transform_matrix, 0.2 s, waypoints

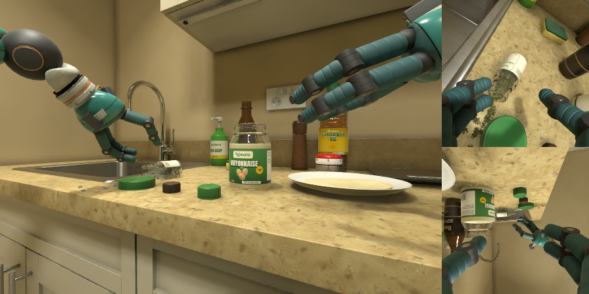R 455 56 130, 16 90 -40, -98 18 0, 68, tips 0 -43 146, 12 42 147, -12 42 147. L 510 420 79, 78 -11 -61, 20 -88 42, 55, tips 0 37 145, 12 -36 146, -12 -36 147. Camera 177 42 86, 88 47 -1, 47 -88 0
right matrix: -0.068 -0.984 0.164 0.455 -0.397 0.178 0.900 0.056 -0.915 -0.004 -0.403 0.130; gripper: 0.068; thumb: 0.000 -0.043 0.146; index: 0.012 0.042 0.147; middle: -0.012 0.042 0.147
left matrix: 0.588 0.199 0.784 0.510 0.452 -0.885 -0.115 0.420 0.671 0.422 -0.610 0.079; gripper: 0.055; thumb: 0.000 0.037 0.145; index: 0.012 -0.036 0.146; middle: -0.012 -0.036 0.147

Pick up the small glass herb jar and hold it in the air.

left matrix: 0.552 -0.022 0.834 0.505 0.157 -0.979 -0.129 0.426 0.819 0.202 -0.537 0.066; gripper: 0.056
